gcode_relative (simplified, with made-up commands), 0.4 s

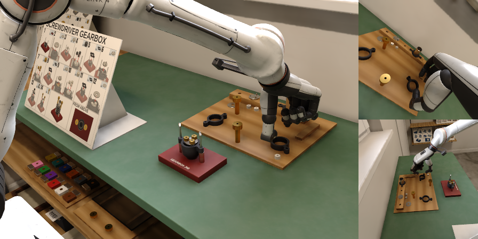R 707 -186 47, 0 1 -100, 100 5 0, 28, tips 23 32 154, 23 101 157, 9 62 105, -14 57 94, -31 56 84. Base. Camera -20 -633 566, 58 65 -49, 71 -70 -8

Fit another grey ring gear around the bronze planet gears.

G91 G1 X0.5 Y0.4 Z-31.3 A0.0 B0.0 C0.0 S28.5
